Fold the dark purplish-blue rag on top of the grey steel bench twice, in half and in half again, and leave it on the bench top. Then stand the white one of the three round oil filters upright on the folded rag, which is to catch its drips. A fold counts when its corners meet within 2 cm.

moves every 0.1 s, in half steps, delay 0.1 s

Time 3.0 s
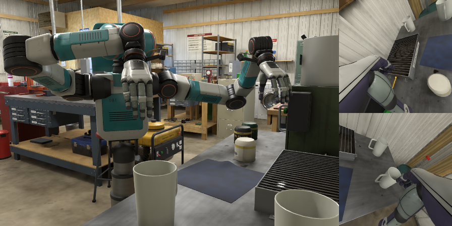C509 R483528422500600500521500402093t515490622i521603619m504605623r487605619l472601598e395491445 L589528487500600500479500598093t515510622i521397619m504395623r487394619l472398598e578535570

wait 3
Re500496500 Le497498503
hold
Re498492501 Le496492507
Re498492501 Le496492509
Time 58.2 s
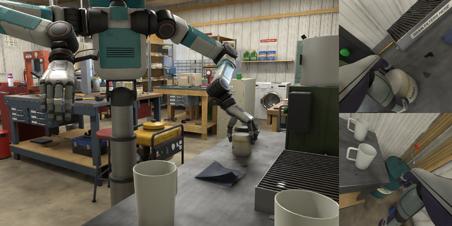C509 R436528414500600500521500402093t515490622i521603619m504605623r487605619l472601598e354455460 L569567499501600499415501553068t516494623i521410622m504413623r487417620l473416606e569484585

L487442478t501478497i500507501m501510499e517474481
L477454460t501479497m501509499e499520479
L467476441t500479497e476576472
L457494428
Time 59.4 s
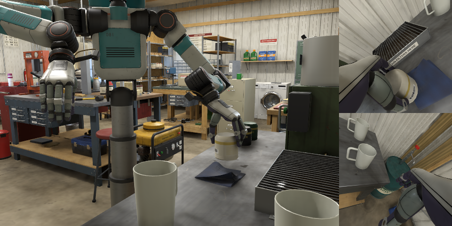C509 R436528414500600500521500402093t515490622i521603619m504605623r487605619l472601598e354455460 L542559453501600499415501553069t515495623i521408622m504412623r487417620l473416606e549519544

L472512452e474512451
L484522474e485506476
L494524488498502500500
L501522496500506500500
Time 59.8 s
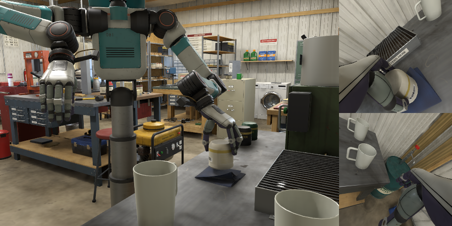C509 R436528414500600500521500402093t515490622i521603619m504605623r487605619l472601598e354455460 L538563445502600499416502553069t515495623i521408622m504412623r487417620l473416606e545521537

L503516495500508500500
L504510491500510500500t499478497
L507508489500512500500
L505508489498512500500
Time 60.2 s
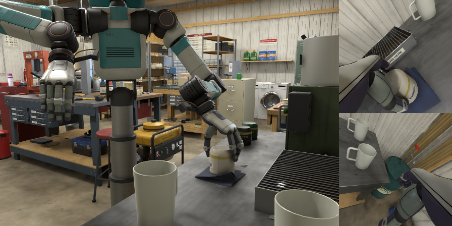C509 R436528414500600500521500402093t515490622i521603619m504605623r487605619l472601598e354455460 L539566443501600500420501560069t515494623i521408622m504412623r487417620l473416606e546520537

L504510493498508500500
L501508496500504500500
L500504500
Lt501477497m501510500
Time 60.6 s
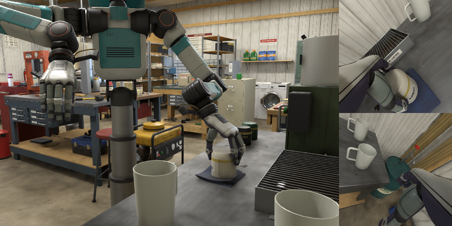C509 R436528414500600500521500402093t515490622i521603619m504605623r487605619l472601598e354455460 L540568442501600499422502563069t514495623i521408622m504412623r487417620l473416606e546520537

hold
hold
L499484504494498499500t502476497i499509501m500511499
L496468509489496495500
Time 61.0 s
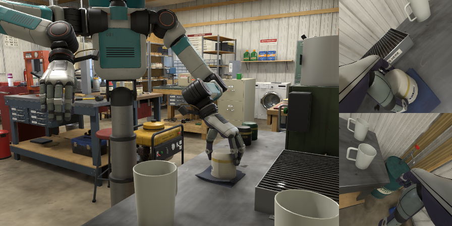C509 R436528414500600500521500402093t515490622i521603619m504605623r487605619l472601598e354455460 L540567442501600498422503562069t514494623i521409622m505412623r487417620l473416606e546520538

L491464521485492494500
L485468531483490494500
L480476541483488494500
L480486543483488494500t502477497i500506501m500510499e497506538
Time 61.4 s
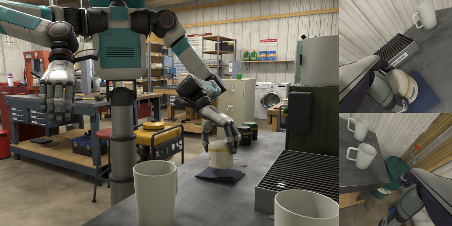C509 R436528414500600500521500402093t515490622i521603619m504605623r487605619l472601598e354455460 L537560448507599486418513556068t515495623i521410622m504412623r487417620l473416606e546522545

L487502528487492495500
L495514511t501478497
L502516499498502500500t501477497i499509501
L508516492500506500500t501469495i499514502m500512499
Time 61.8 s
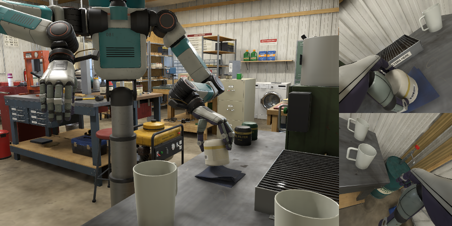C509 R436528414500600500521500402093t515490622i521603619m504605623r487605619l472601598e354455460 L535562451509598480417519552070t515495623i521408622m504412623r487417620l473416606e545522549

L511514490502508499500t502467494i499515502
L511514490504508499500t501470495i500512502
L509514488510508502500t501468494
L508512483517508506500
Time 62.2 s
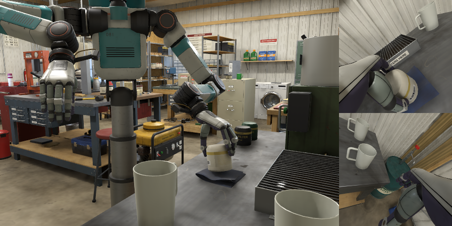C509 R436528414500600500521500402093t515490622i521603619m504605623r487605619l472601598e354455460 L538566449508598484420516558069t515495623i521409622m504413623r487417620l473416606e547521548

L508512481524508510500t501469494
L508514481524506510500
L507510489515504506500
hold
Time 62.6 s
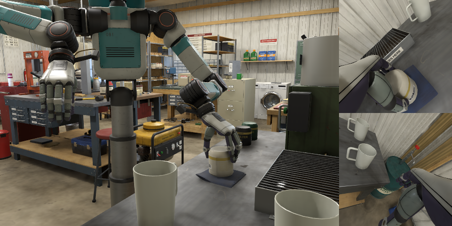C509 R436528414500600500521500402093t515490622i521603619m504605623r487605619l472601598e354455460 L539567446501600499422501563069t515495623i521409622m503413623r487417620l473416606e547520540

hold
Lt501470495i499512501m502510499
L501506502t500477497i499509501m501508499
Lt500492500i500503501m500503500
L501502502t500501500i500499500m499500500
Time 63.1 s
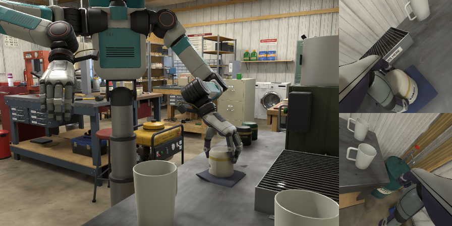C509 R436528414500600500521500402093t515490622i521603619m504605623r487605619l472601598e354455460 L539567446501600499422501563070t515496623i521408622m504413623r487417620l473416606e547520540

Lm500499500r500499500l500499500
Li500499500m500499500r500498500l500498500
Lt499500500m500498500
L500498502t499502500i500498500m500496500r500496500l500497499
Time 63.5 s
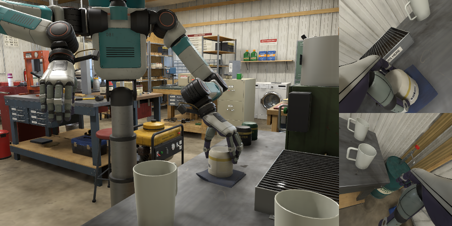C509 R436528414500600500521500402093t515490622i521603619m504605623r487605619l472601598e354455460 L539568446501600499422501563074t516498623i522405622m503412623r487415620l473414605e547520540

L500480502t499506499i500495499m500492500r500491500l500493497
L500460502t499509498i500491497m500490499r500486500l500489496
L500446502t500509499i500490497m500489500e516484491
L499442506t500505500i500495498l499492496
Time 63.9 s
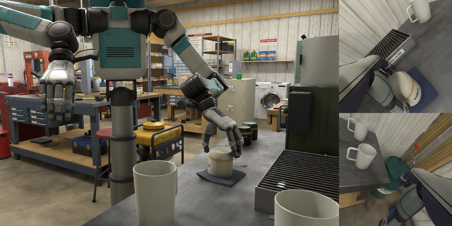C509 R436528414500600500521500402093t515490622i521603619m504605623r487605619l472601598e354455460 L539561446501600499422502563092t515507621i522397619m503402623r487403620l473405602e549518540

L493444523r500495500
L488450544t500499501i500502501r500496500
L482456561t500499500i500502501
L479458571i500502501
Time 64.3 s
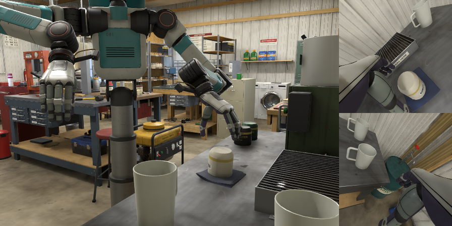C509 R436528414500600500521500402093t515490622i521603619m504605623r487605619l472601598e354455460 L536549454501600499422502563093t515508622i522397619m503398623r487397620l472400599e553516544

L477462573
L480464569e520484536
L485470556
L489478540
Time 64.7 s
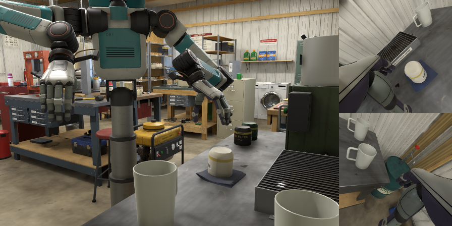C509 R436528414500600500521500402093t515490622i521603619m504605623r487605619l472601598e354455460 L532542469502600498422502563093t515508622i522398620m503398623r487397620l472400599e557513553

L493490521
hold
hold
hold
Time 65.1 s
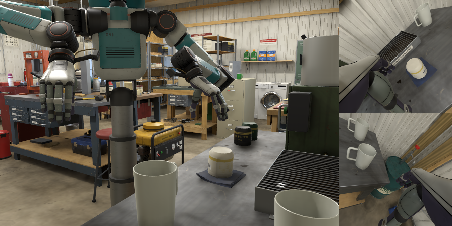C509 R436528414500600500521500402093t515490622i521603619m504605623r487605619l472601598e354455460 L531540471501600499422502563093t515508622i522398620m503398623r487397620l472400599e557512554

hold
hold
L500498500
hold
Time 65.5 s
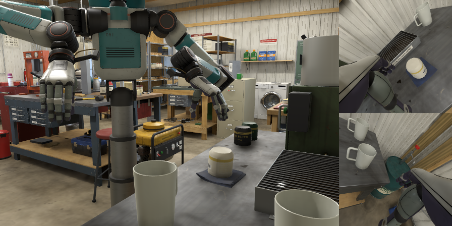C509 R436528414500600500521500402093t515490622i521603619m504605623r487605619l472601598e354455460 L531540471501600499422502563093t515508622i522398620m503398623r487397620l472400599e557512554

hold
hold
hold
hold
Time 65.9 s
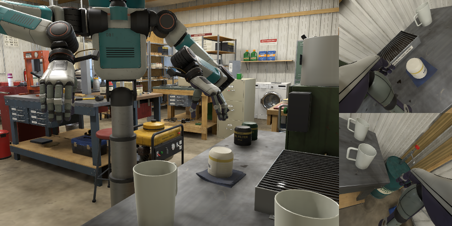C509 R436528414500600500521500402093t515490622i521603619m504605623r487605619l472601598e354455460 L531540471501600499422502563093t515508622i522398620m503398623r487397620l472400599e557512554

done
